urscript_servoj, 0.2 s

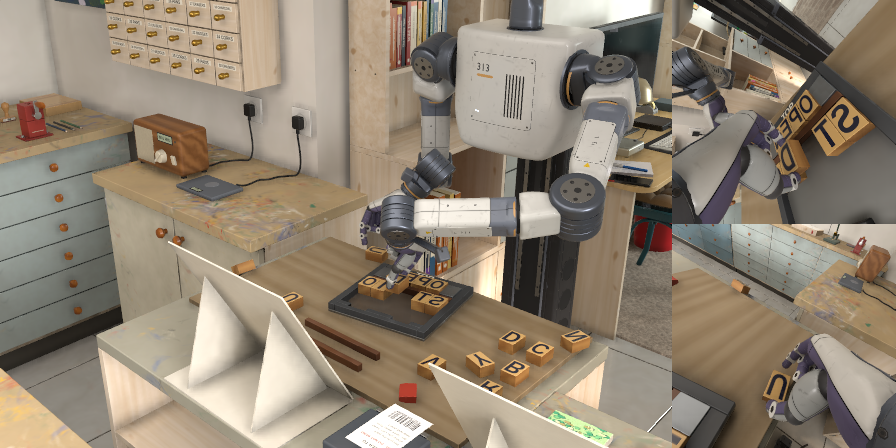R joints -18 12 -36 135 -45 -106 106, 328 -187 54, 36 8 -93, 22 -98 0, 33, tips 15 13 124, 15 79 125, 6 44 74, -10 40 66, -21 39 59. L joints 61 19 -78 77 105 -85 -125, 456 -15 68, 7 -37 -93, 98 18 0, 25, tips 15 -19 124, 15 -73 125, 7 -45 62, -10 -43 56, -22 -42 51. Torso joints 825. Base. Camera 1596 930 825, -65 -65 -39, -70 72 -2
servoj([-0.3207, 0.2174, -0.6222, 2.3597, -0.7876, -1.8455, 1.8583]) # right
rq_move(167) # right
set_thumb([0.015, 0.013, 0.124]) # right
set_index([0.015, 0.079, 0.125]) # right
set_middle([0.006, 0.044, 0.074]) # right
set_ring([-0.010, 0.040, 0.066]) # right
set_little([-0.021, 0.039, 0.059]) # right
servoj([1.0591, 0.3316, -1.3623, 1.3511, 1.8329, -1.4755, -2.1741]) # left
rq_move(188) # left
set_thumb([0.015, -0.019, 0.124]) # left
set_index([0.015, -0.073, 0.125]) # left
set_middle([0.007, -0.045, 0.062]) # left
set_ring([-0.010, -0.043, 0.056]) # left
set_little([-0.022, -0.042, 0.051]) # left
set_torso([0.825])
set_base([0.000, 0.000, 0.0000])

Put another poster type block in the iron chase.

servoj([-0.3499, 0.2038, -0.6015, 2.3247, -0.7933, -1.7885, 1.8738]) # right
rq_move(166) # right
set_little([-0.022, 0.039, 0.059]) # right
servoj([1.0418, 0.3214, -1.3703, 1.3239, 1.8210, -1.4633, -2.1982]) # left
rq_move(227) # left
set_thumb([0.016, -0.037, 0.120]) # left
set_index([0.017, -0.056, 0.121]) # left
